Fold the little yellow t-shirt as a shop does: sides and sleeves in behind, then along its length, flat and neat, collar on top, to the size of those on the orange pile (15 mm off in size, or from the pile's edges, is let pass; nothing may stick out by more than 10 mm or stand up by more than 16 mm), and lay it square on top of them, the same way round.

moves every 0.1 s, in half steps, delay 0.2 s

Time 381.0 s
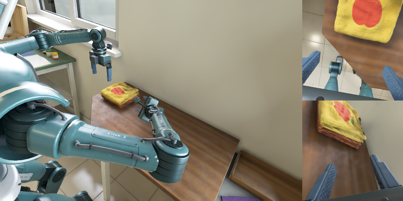C534 R503629432473538588534418546060e517581313 L443610457502600502580499440108e370572465

hold
hold
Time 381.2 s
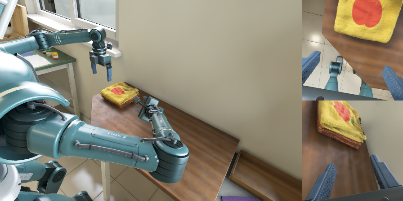C534 R503629432473538588534418546060e517581313 L443610457502600502580499440108e370572465

done
